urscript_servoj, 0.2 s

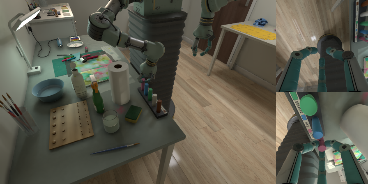R joints 73 44 -106 111 -125 98 -9, 334 -237 102, -34 -10 -94, -61 -73 30, 18, tips 0 -16 146, 14 8 146, -15 9 146. L joints 98 20 -104 111 -114 92 -15, 429 43 270, -1 0 -100, 24 -97 0, 28, tips 0 22 147, 19 -11 147, -19 -11 146. Torso joints 458. Base. Camera 1022 -570 648, -70 30 -64, 40 92 0
servoj([1.2791, 0.7672, -1.8538, 1.9420, -2.1852, 1.7053, -0.1605]) # right
rq_move(223) # right
set_thumb([0.000, -0.016, 0.146]) # right
set_index([0.014, 0.008, 0.146]) # right
set_middle([-0.015, 0.009, 0.146]) # right
servoj([1.7166, 0.3505, -1.8078, 1.9299, -1.9855, 1.6143, -0.2531]) # left
rq_move(205) # left
set_thumb([0.000, 0.022, 0.147]) # left
set_index([0.019, -0.011, 0.147]) # left
set_middle([-0.019, -0.011, 0.146]) # left
set_torso([0.458])
set_base([0.000, 0.000, 0.0000])

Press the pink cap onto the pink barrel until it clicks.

servoj([1.2747, 0.7448, -1.8588, 1.8867, -2.1377, 1.7210, -0.2118]) # right
rq_move(250) # right
set_thumb([0.000, -0.008, 0.143]) # right
set_index([0.004, 0.003, 0.141]) # right
set_middle([-0.005, 0.003, 0.141]) # right
servoj([1.7169, 0.3506, -1.8075, 1.9315, -1.9857, 1.6145, -0.2519]) # left
set_index([0.020, -0.011, 0.146]) # left
set_base([0.000, 0.000, 0.0002])
